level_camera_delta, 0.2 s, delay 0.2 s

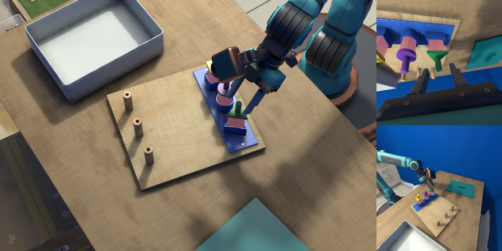R 125 1219 752, -45 81 -38, 65 0 -76, 50. Camera 1373, 0 87 49, 100 0 0

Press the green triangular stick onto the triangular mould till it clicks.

R536428531500500500500
